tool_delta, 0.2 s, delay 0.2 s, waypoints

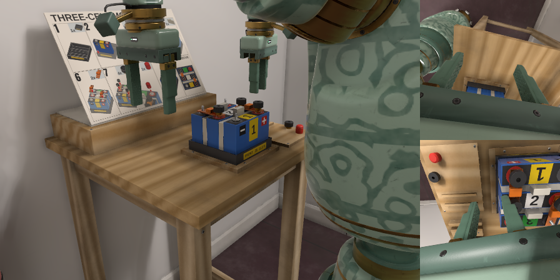R 114 185 831, -1 100 1, -52 0 -85, 35. L -103 153 576, 1 100 -1, -74 1 67, 80. Base. Camera 336, -1 36 93, 100 2 0

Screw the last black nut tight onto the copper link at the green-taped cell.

R530410529500501418500 L500500500500500500500 B500500500
